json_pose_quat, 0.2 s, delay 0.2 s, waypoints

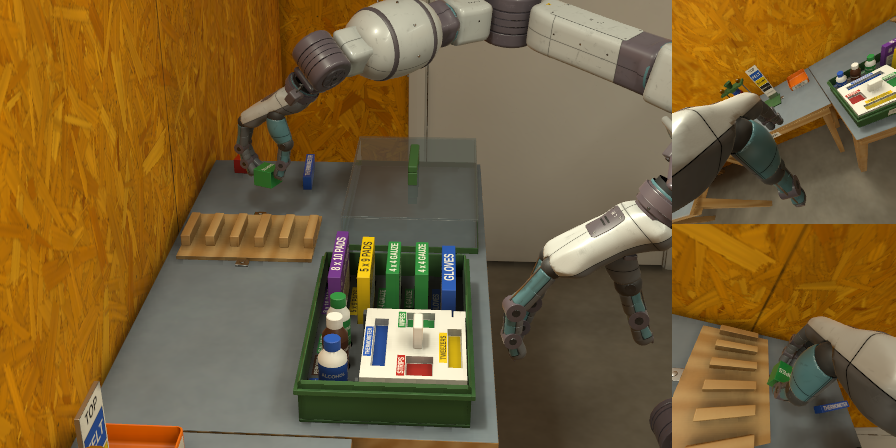R 910 -384 116, 1 0 -100, 84 -54 1, 35, tips 21 30 153, 30 85 154, 5 86 154. L 544 500 273, 0 0 -100, -100 0 0, 119, tips 21 14 152, 30 -130 154, 6 -130 154. Base. Camera 848 1505 913, -3 -90 -44, -100 5 -2
{"right": {"position": [0.910, -0.384, 0.116], "rotation": [0.003, 0.876, 0.482, 0.001], "gripper": 0.035, "thumb": [0.021, 0.030, 0.153], "index": [0.030, 0.085, 0.154], "middle": [0.005, 0.086, 0.154]}, "left": {"position": [0.544, 0.500, 0.273], "rotation": [0.000, 0.707, -0.707, 0.000], "gripper": 0.119, "thumb": [0.021, 0.014, 0.152], "index": [0.030, -0.130, 0.154], "middle": [0.006, -0.130, 0.154]}, "base": [0.000, 0.000, 0.000]}

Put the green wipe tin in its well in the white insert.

{"right": {"position": [0.872, -0.296, 0.146], "rotation": [-0.001, 0.875, 0.485, -0.001], "gripper": 0.021, "thumb": [0.022, 0.046, 0.149], "index": [0.030, 0.075, 0.152], "middle": [0.006, 0.080, 0.153]}, "left": {"position": [0.544, 0.499, 0.273]}}
